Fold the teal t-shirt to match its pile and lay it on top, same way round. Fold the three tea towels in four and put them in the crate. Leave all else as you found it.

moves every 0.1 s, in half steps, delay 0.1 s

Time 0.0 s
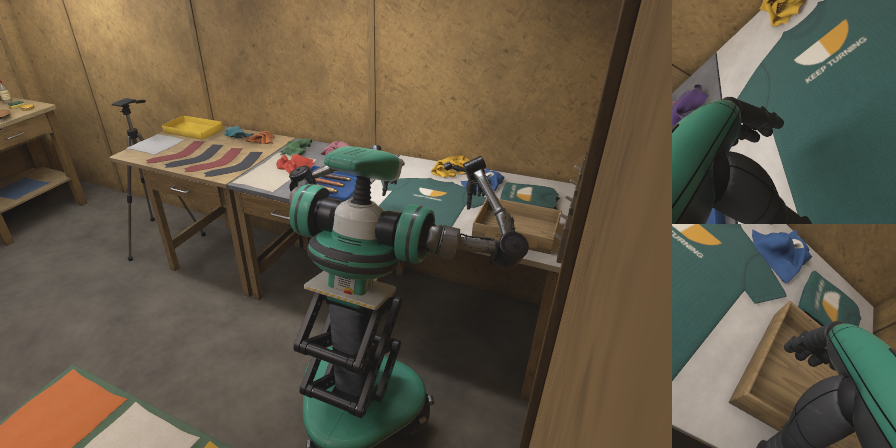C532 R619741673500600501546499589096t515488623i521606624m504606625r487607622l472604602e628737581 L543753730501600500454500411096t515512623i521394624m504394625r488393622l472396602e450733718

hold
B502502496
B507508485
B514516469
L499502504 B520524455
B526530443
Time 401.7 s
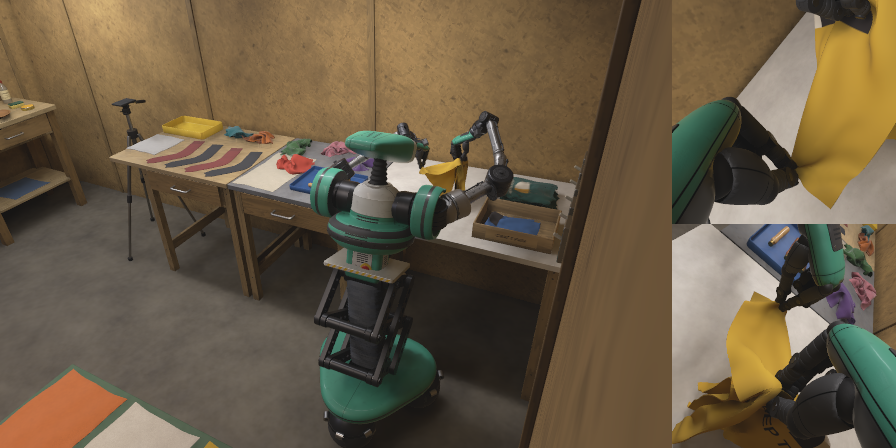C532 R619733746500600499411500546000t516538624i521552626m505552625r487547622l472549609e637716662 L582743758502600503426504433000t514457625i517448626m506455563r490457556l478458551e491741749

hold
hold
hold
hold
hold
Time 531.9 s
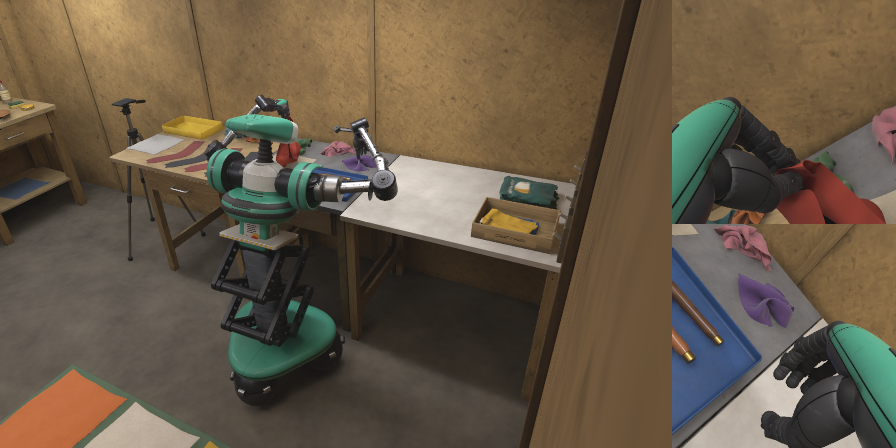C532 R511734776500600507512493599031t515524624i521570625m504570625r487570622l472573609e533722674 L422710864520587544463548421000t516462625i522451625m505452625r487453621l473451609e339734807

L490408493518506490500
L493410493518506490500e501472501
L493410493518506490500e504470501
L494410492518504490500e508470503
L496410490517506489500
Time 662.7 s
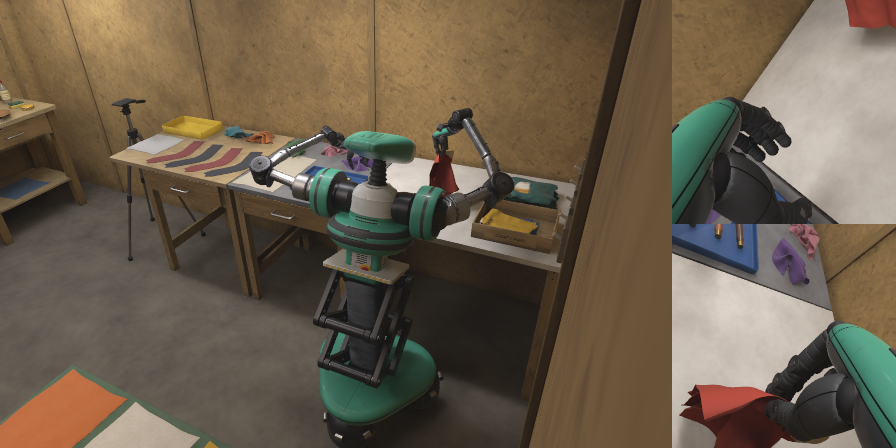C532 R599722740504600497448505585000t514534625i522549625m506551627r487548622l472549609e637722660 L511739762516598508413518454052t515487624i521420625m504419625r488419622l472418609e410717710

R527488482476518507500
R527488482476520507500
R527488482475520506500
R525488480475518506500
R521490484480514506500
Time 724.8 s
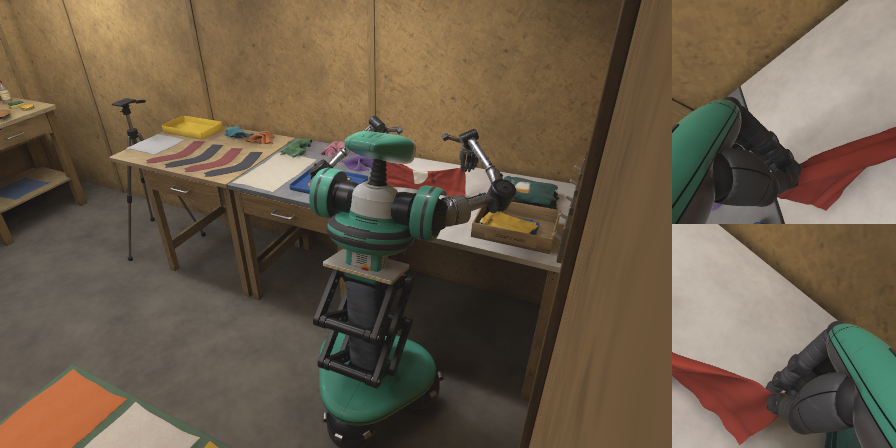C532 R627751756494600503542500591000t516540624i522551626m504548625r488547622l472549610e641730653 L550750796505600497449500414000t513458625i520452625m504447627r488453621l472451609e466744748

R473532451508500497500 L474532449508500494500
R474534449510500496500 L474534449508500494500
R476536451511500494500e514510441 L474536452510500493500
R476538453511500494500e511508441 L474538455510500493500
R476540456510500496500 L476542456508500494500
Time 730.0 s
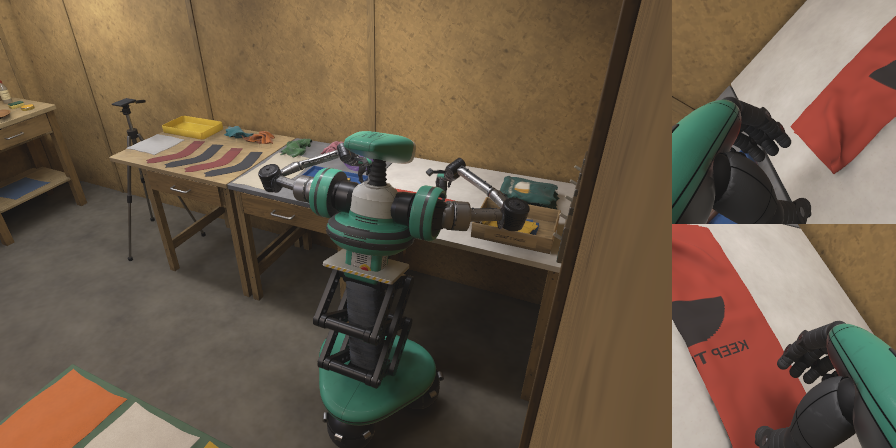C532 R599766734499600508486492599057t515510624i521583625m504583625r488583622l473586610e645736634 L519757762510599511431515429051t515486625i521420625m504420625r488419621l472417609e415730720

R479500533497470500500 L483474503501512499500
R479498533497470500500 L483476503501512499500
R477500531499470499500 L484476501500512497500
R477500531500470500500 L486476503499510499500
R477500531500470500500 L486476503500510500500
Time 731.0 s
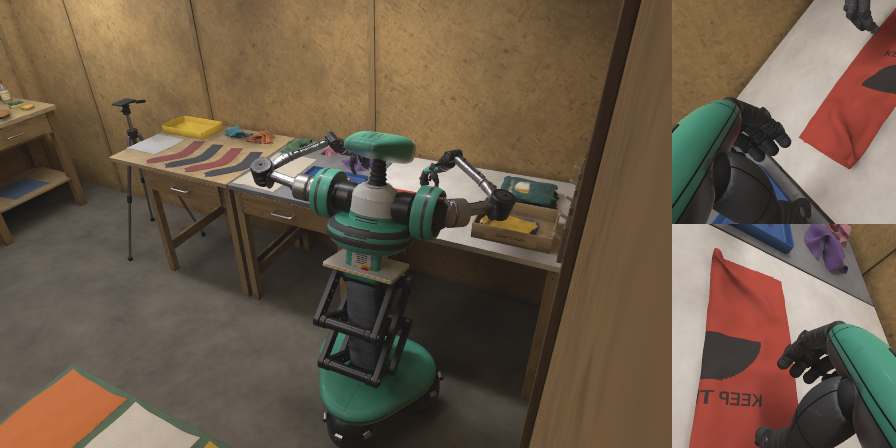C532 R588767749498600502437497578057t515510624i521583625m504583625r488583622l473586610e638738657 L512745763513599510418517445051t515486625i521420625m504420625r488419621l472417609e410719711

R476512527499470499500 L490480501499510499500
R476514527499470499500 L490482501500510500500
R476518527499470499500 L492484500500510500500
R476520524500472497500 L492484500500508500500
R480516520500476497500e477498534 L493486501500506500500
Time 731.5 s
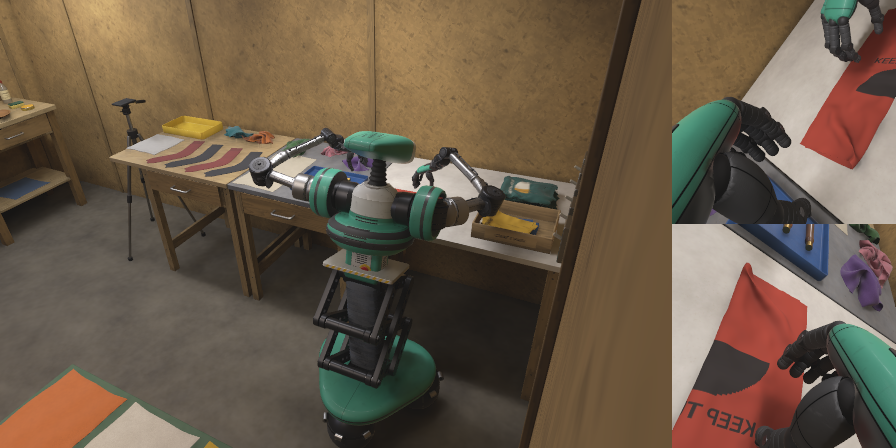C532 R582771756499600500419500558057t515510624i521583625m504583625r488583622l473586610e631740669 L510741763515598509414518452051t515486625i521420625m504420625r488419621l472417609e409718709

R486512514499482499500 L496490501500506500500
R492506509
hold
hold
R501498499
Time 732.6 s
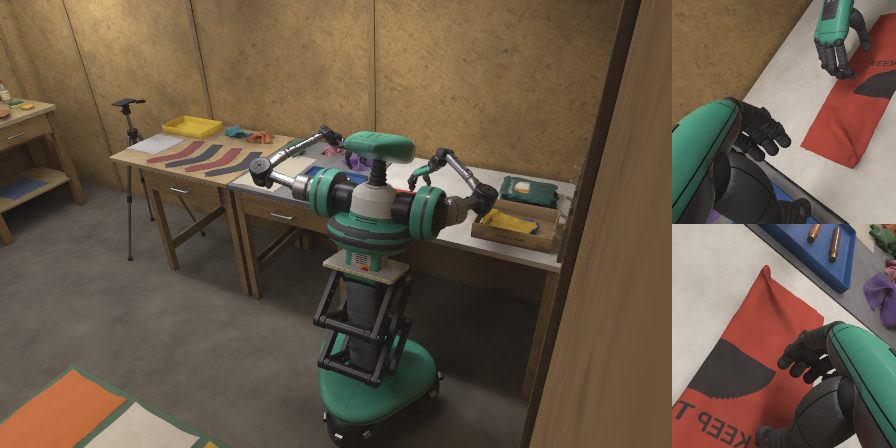C532 R581777758500600499413501549057t515510624i521583625m504583625r488583622l473586610e629742671 L509739763515598509413518455051t515486625i521420625m504420625r488419621l472417609e409718709

R510536490
R508532491
R506520494
R503508497
hold
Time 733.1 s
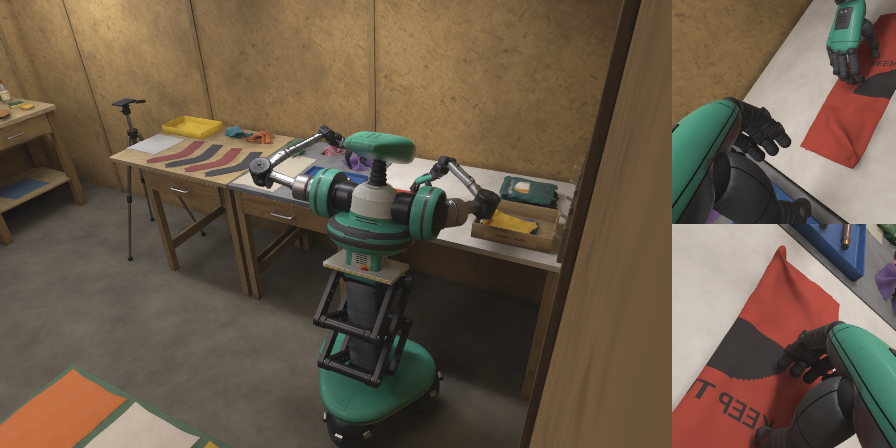C532 R583784756501600500413501549057t515510624i521583625m504583625r488583622l473586610e630745668 L509739763515598509413518455051t515486625i521420625m504420625r488419621l472417609e409718709

hold
hold
R500502500
R500504500
R500506500
R500506500
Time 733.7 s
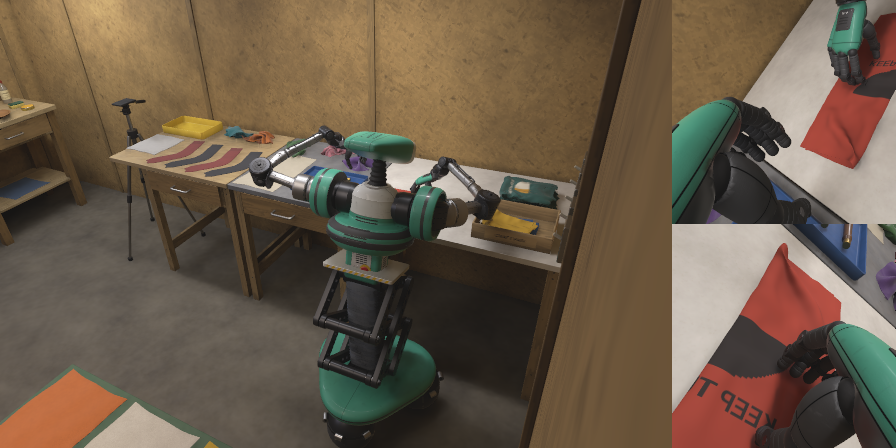C532 R583785756501600500413501549057t515510624i521583625m504583625r488583622l473586610e630745668 L509739763515598509413518455051t515486625i521420625m504420625r488419621l472417609e409718709

R499508499
R499508499
R501508499
R501508499
Rt500501500
L501500501
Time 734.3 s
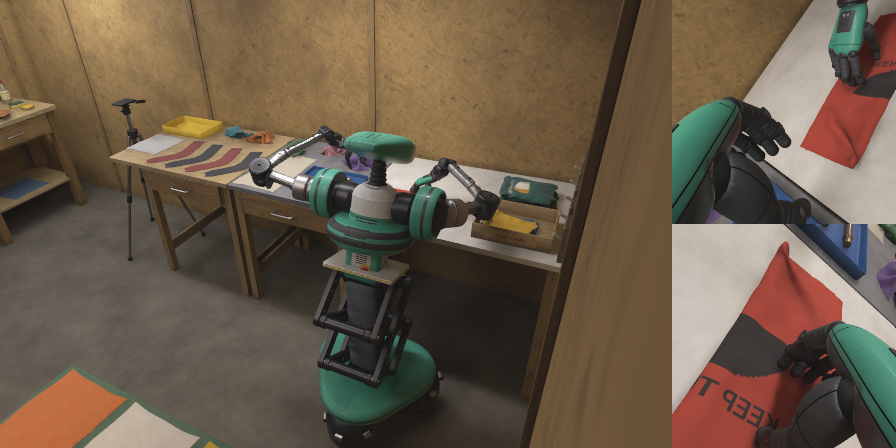C532 R583786756501600500413500549057t515510624i521583625m504583625r488583622l473586610e630746668 L509739763515598509413518455051t515486625i521420625m504420625r488419621l472417609e409718709

Rt500501501
hold
Rt501501501
Rm500501500
Rt501502500i500497500m500498500r500497500l500498500
Rt500503500i500495500m500495500r500495500l500496500
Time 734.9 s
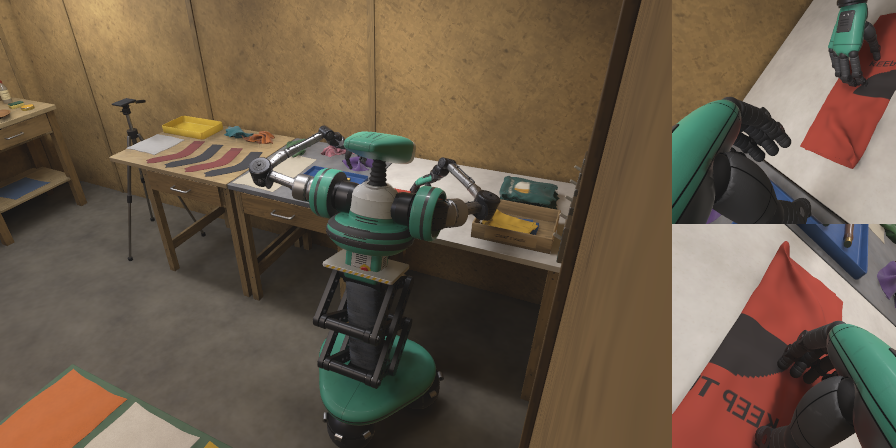C532 R583786756501600500413501549057t515511625i521583625m504583625r488583622l473585610e630746668 L509739763515598509413518455051t515486625i521420625m504420625r488419621l472417609e409719710

hold
R500508500t500504500i500495500m500495500r500495500l500497500
R500508500499500499500i500495500m500495500r500495500l500497500
Ri500495500m500495500r500495500l500497500
Rt501504500i500495500m500495500r500495500l500497500
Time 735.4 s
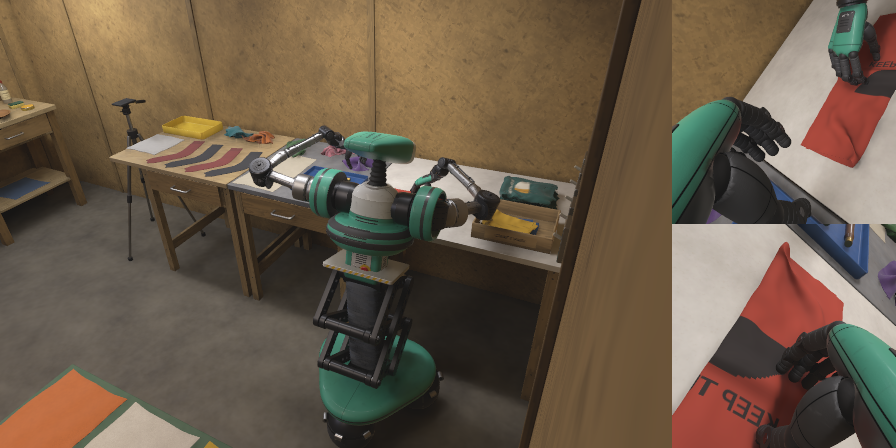C532 R583786756502600500413502549048t515513625i521577625m504575625r488575622l473579610e630746668 L509739763515598509413518455051t515486625i521420625m504420625r488419621l472417609e409719710

Rt500505500i500495500m500495500r500495500l500497500
Rt500505500i500495500m500495500r500495500l500497500
Rt500505500i500495500m500495500r500495500l500497500
Rt500506500i500495500m500495500r500495500l500496500
Rt500506499i500495500m500495500r500494500
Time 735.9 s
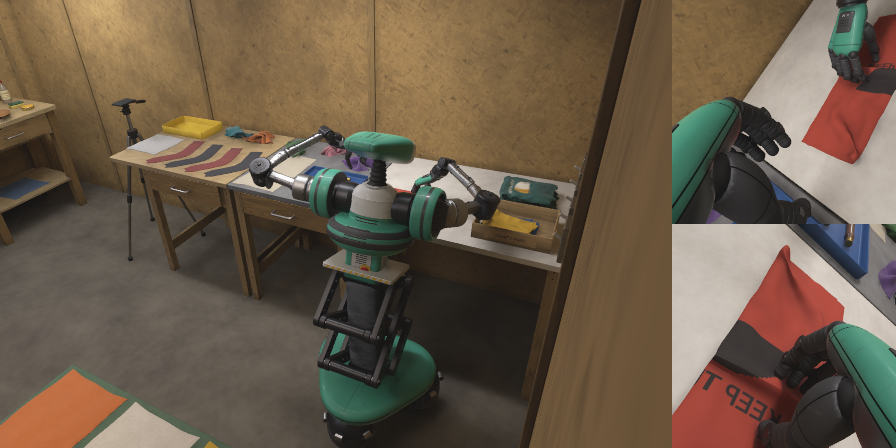C532 R583786756502600500413502549037t515517625i521570625m504568625r488567622l472575610e630746668 L509739763515598509413518455051t515486625i521420625m504420625r488419621l472417609e409719710

Rt500507499i500495500m500495500r500494500l500496500
Rt501507500i500495500m500495500r500494500l500496500
Ri500495500m500495500r500494500l500496500
Rt500505500i500495500m500495500r500494500l500495500
Rt500506500i500495500m500495500r500494500l500495500
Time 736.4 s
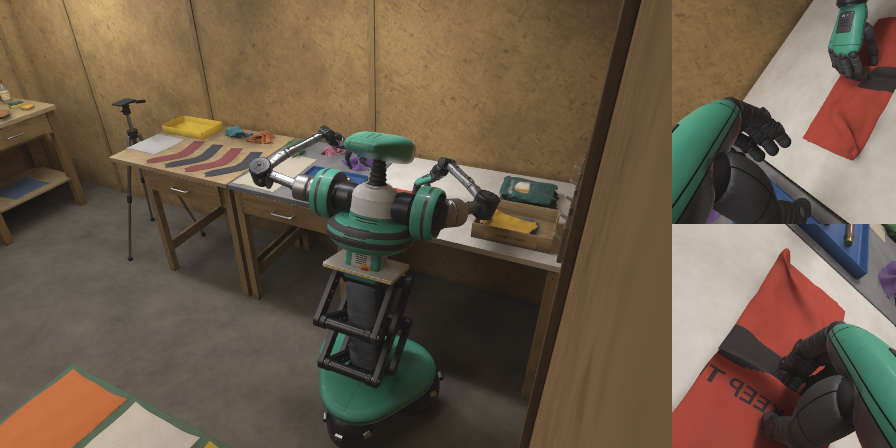C532 R583786756502600500413502549023t515524625i521563625m504561625r488558622l472569610e630746668 L509739763515598509413518455051t515486625i521420625m504420625r488419621l472417609e409718710

Rt500507500i500495500m500495500r500494500l500494500
Ri500495500m500495500r500494500l500494500
Rt500507500i500495500m500495500r500494499l500494500
Rt500507500i500495500m500495500r500494499l500494500
Rt500507500i500495500m500495500l500494500
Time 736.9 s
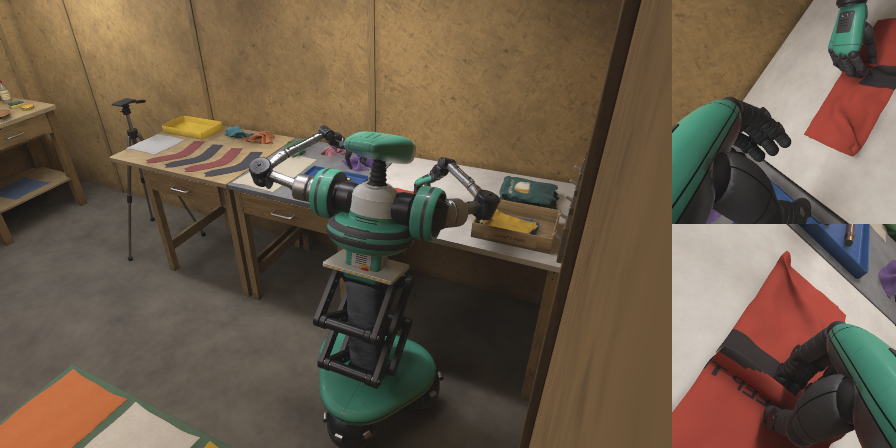C532 R583786756502600500413502549008t514531625i521556625m504554625r488549621l472560610e630746668 L509739763515598509413518455051t515486625i521420625m504420625r488419621l472417609e409719710

R500508500t501508499i500495500m500495500l500494500
Rt501508499i500495500m500494500l501494500
Rt501504499i500494499l501494499
Rt501509498i500496499m500497499l501495499
R501508499t502523493i499490496m501494497
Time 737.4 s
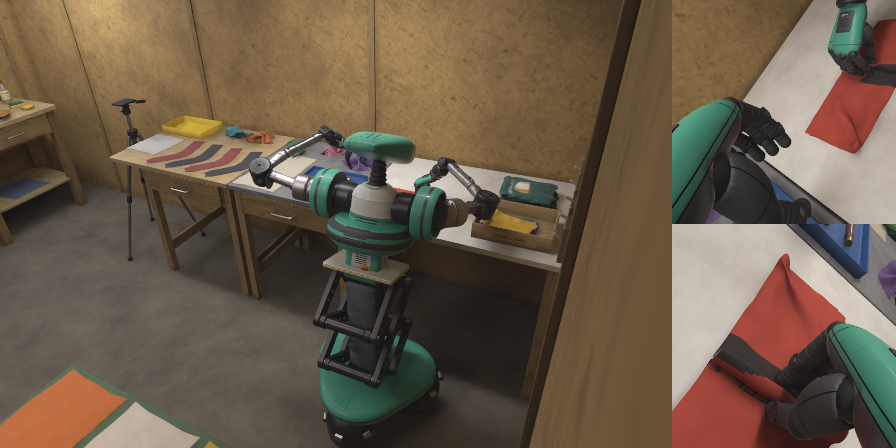C532 R583785756502600500413502549002t514533626i521550626m504549626r488547621l473550609e630745668 L509739763515598509413518455051t515486625i521420625m504420625r488419621l472417609e409719710

Rt504534486i498485493m501492495
Rt505537484i498483492m501490495
Rt504537483m501489494
hold
Ri496483492
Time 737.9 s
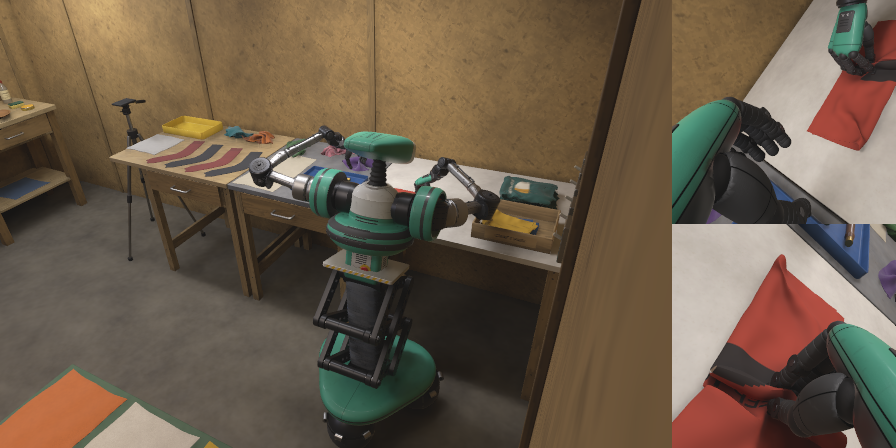C532 R583786756502600500413502549000t513538625i522550625m503549626r488547621l473549609e630746668 L509739763515598509413518455051t515486625i521420625m504420625r488419621l472417609e409719710

hold
hold
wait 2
R500496500500500497500
R501482499500500494500
R500460497500498492500
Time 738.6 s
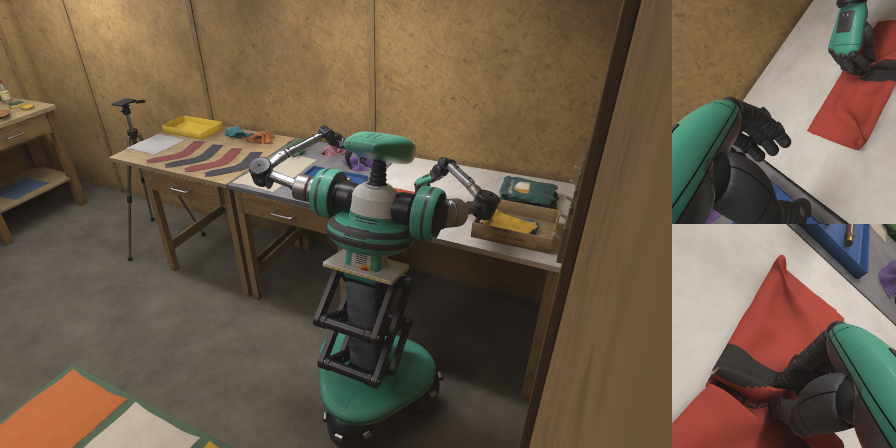C532 R583785756503600500413503549000t513538625i521550625m503549626r488547621l473549609e630745669 L509739763515598509413518455051t515486625i521420625m504420625r488419621l472417609e409719710

R501444496503498489500
R500436497503498489500
R503438497501500487500
R503440497500500489500
R503440494500500489500e499460507
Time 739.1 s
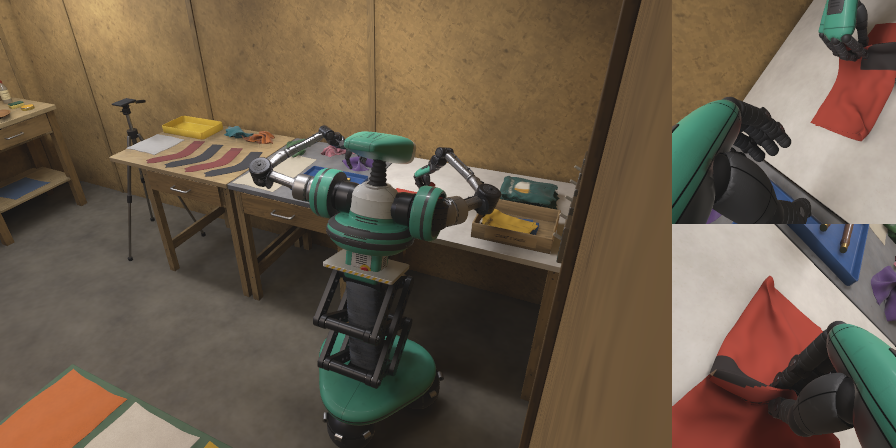C532 R584771756513599502413511549000t513538625i521550625m503549626r488547621l473549609e630737670 L509739763515598509413518455051t515486625i521420625m504420625r488419621l472417609e409719710

R503438494500502492500e499460507
R503436494500502492500e497460506
R504440493500502492500
R504438493500504492500
R506440491500506492500
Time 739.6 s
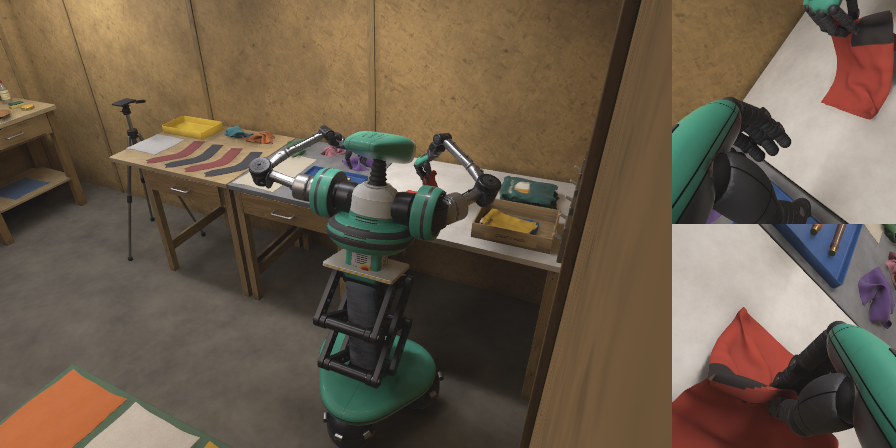C532 R585756754521598502415517550000t513538625i521550626m503549626r488547621l473549609e630728672 L509739764515598509413518455051t515486625i521420625m504420625r488419621l472417609e409718709

R507438490500506492500
R508440489500506494500
R508444489499506496500
R511446486499508496500
R514446486500508497500
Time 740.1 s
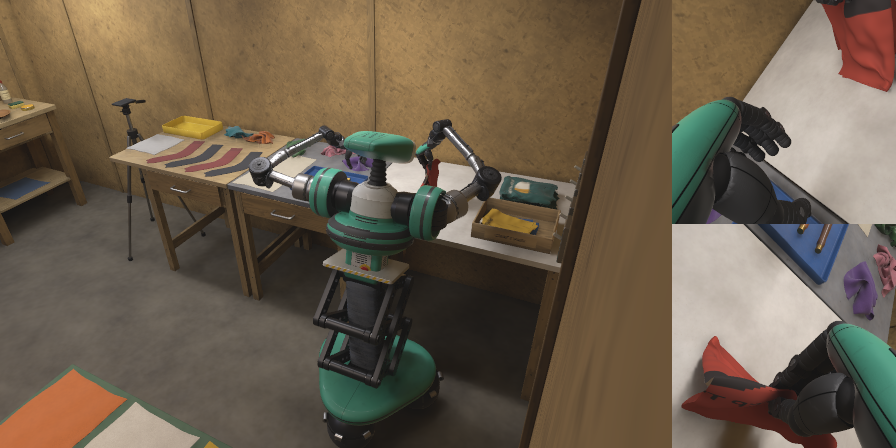C532 R587741752526596500419522555000t513538625i521550626m503549626r488547621l473549609e629720672 L509739764515598509413518455051t515486625i521420625m504420625r488419621l472417609e409718709

R518448482501510499500
R521450476501514499500e510472482
R525450472500516497500e511472477
R527452470499518499500e510476479
R528454469500518500500e513480473
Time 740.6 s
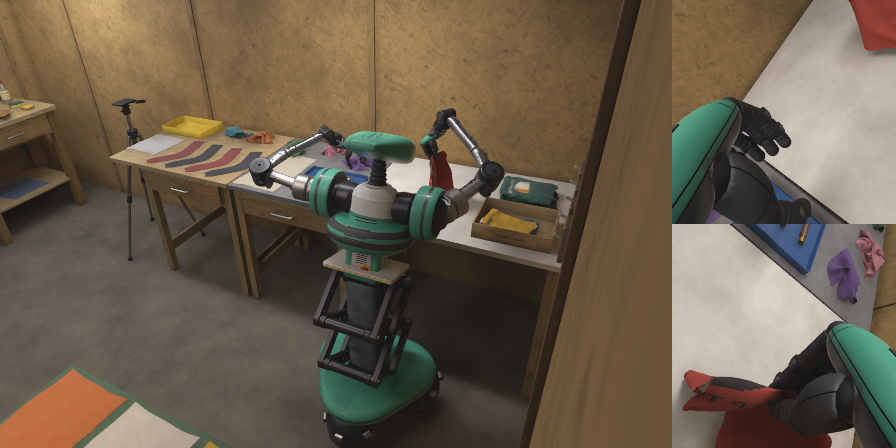C532 R593728746528596498427523564000t513538625i521550626m503549626r488547621l473549609e631714667 L509739764515598509413518455051t515486625i521420625m504420625r488419621l472417609e409718709

R530456467500518500500
R527464470500516500500
R521474479500514500500
R511488489
hold
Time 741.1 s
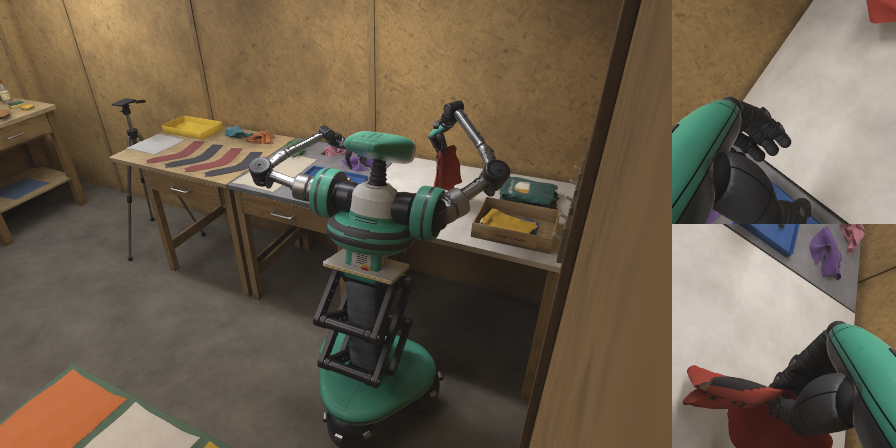C532 R599719739527596494436522574000t513538625i521550626m503549626r488547621l473549609e634711662 L509739763515598509413518455051t515486625i521420625m504420625r488419621l472417609e409718709

hold
hold
hold
hold
hold
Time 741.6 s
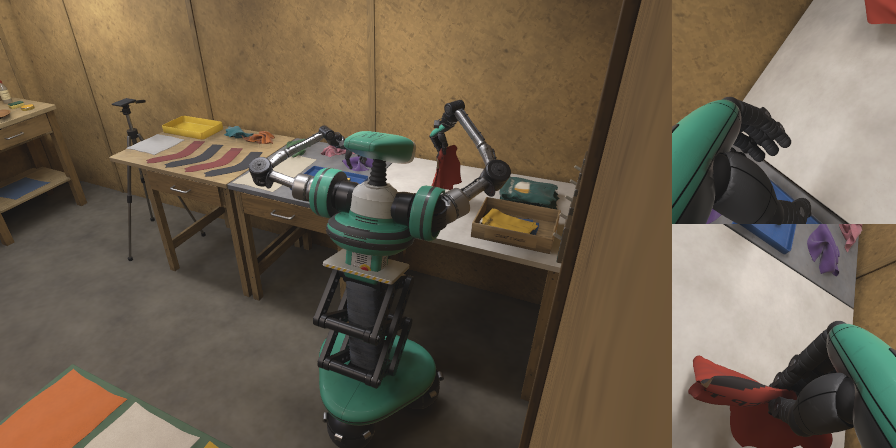C532 R599719739527596494436522574000t513538625i521550626m503549626r488547621l473549609e634711662 L509739764515598509413518455051t515486625i521420625m504420625r488419621l472417609e409718709

hold
hold
hold
hold
hold
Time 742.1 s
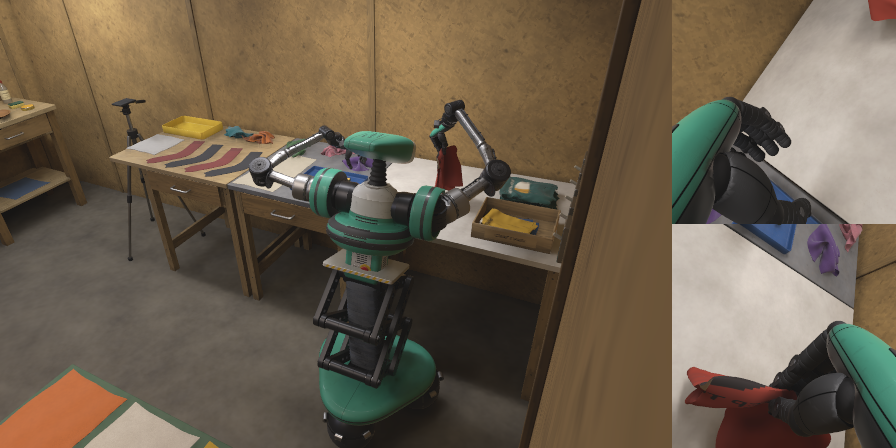C532 R599719739527596494436522574000t513538625i521550626m503549626r488547621l473549609e634711662 L509739764515598509413518455051t515486625i521420625m504420625r488419621l472417609e409718709

hold
hold
hold
hold
hold
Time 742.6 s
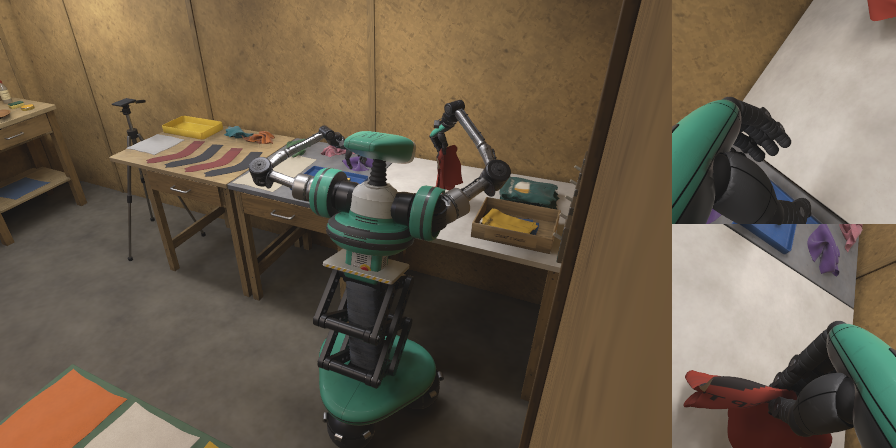C532 R599719739527596494436522574000t513538625i521550626m503549626r488547621l473549609e634711662 L509739764515598509413518455051t515486625i521420625m504420625r488419621l472417609e409718709

hold
hold
hold
hold
hold
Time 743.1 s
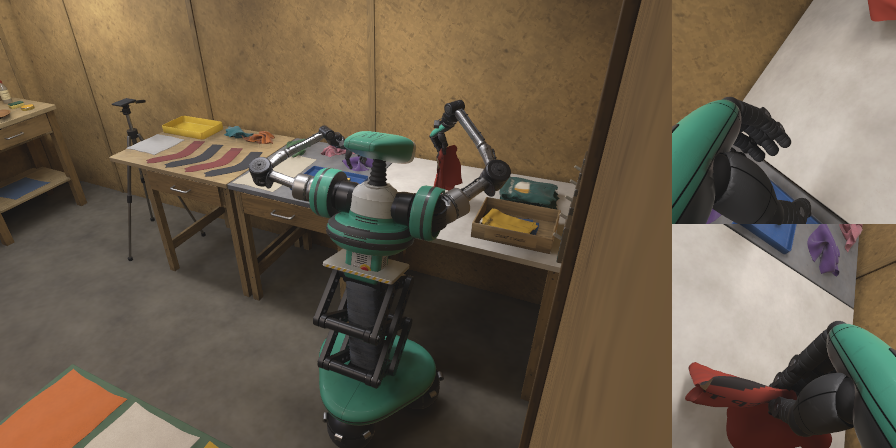C532 R599719739527596494436522574000t513538625i521550626m503549626r488547621l473549609e634711662 L509739764515598509413518455051t515486625i521420625m504420625r488419621l472417609e409718709

hold
hold
hold
hold
hold
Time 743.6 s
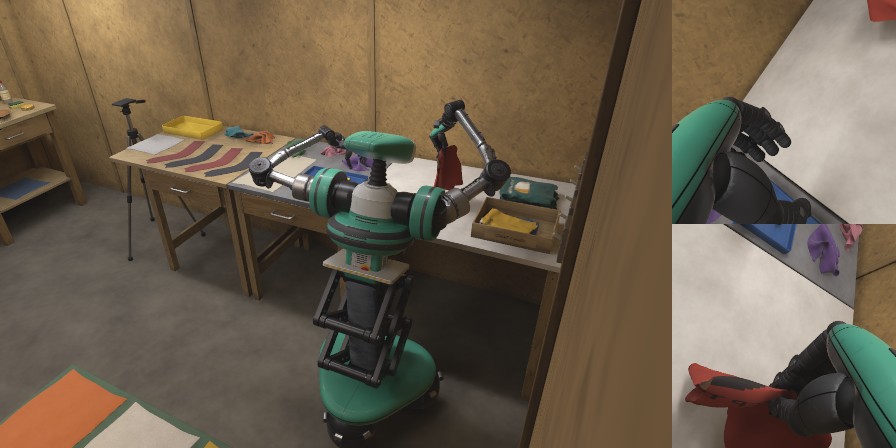C532 R599719739527596494436522574000t513538625i521550626m503549626r488547621l473549609e634711662 L509739764515598509413518455051t515486625i521420625m504420625r488419621l472417609e409718709

hold
hold
hold
hold
hold
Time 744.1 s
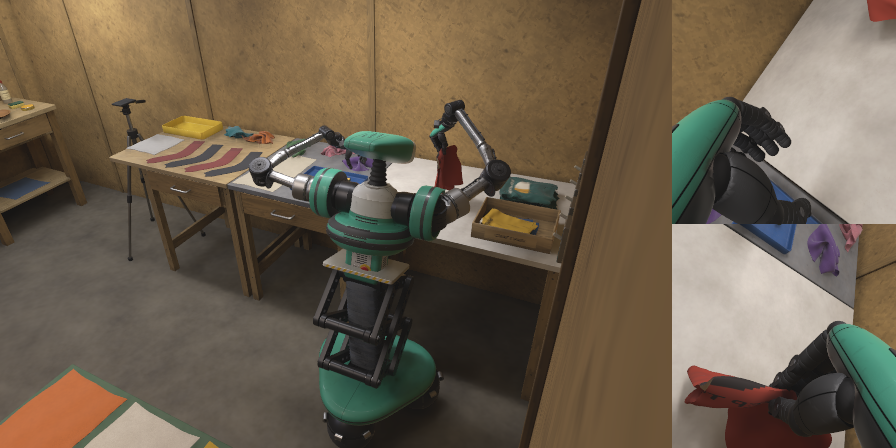C532 R599719739527596494436522574000t513538625i521550626m503549626r488547621l473549609e634711662 L509739764515598509413518455051t515486625i521420625m504420625r488419621l472417609e409718709

hold
hold
hold
hold
hold
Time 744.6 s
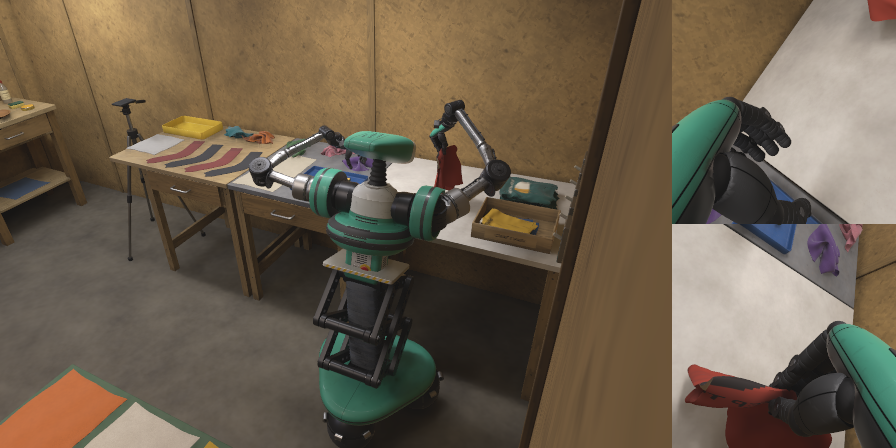C532 R599719739527596494436522574000t513538625i521550626m503549626r488547621l473549609e634711662 L509739764515598509413518455051t515486625i521420625m504420625r488419621l472417609e409718709

hold
hold
hold
hold
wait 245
R511494491503502500500
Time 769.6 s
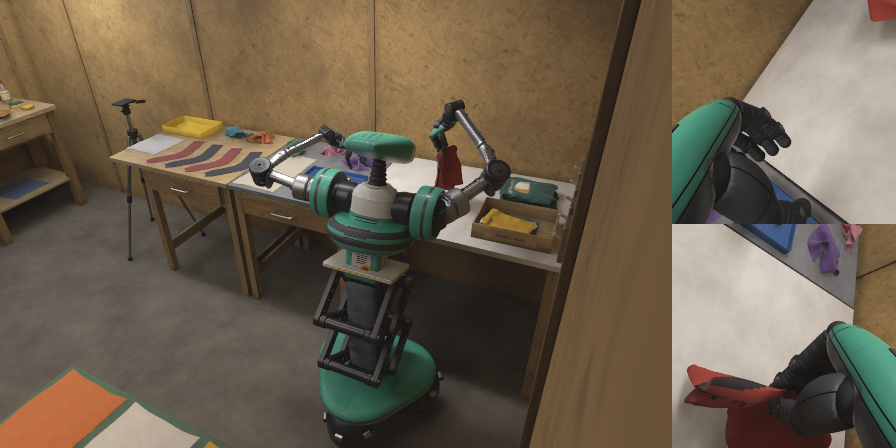C532 R599719739527596494436522574000t513538625i521550626m503549626r488547621l473549609e634711662 L509739764515598509413518455051t515486625i521420625m504420625r488419621l472417609e409718709

R524490482503504500500
R538484470504506499500
R548482463504506499500
R555482459504506499500
R556486457504506499500
